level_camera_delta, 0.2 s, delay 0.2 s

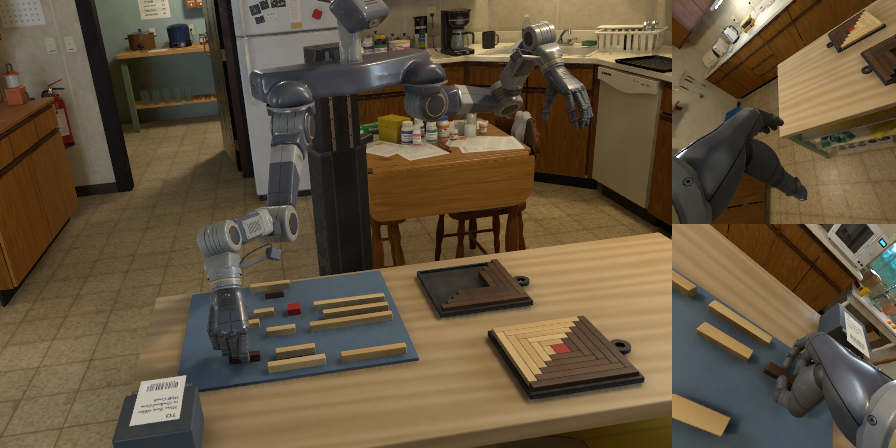R -230 678 1003, 4 100 1, 13 0 -99, 4, tips 18 33 107, 19 59 108, 7 43 67, -10 41 60, -21 40 54. L 566 412 1610, 0 100 0, -42 0 91, 96, tips 15 12 123, 21 -106 124, 4 -106 125, -13 -107 122, -28 -104 102. Base. Camera 696, -3 38 92, 100 8 0

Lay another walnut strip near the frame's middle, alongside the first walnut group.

R512475505500500500497t501503499i500497499m500501499r500500500l500500500 L500500500500500500500 B500500500
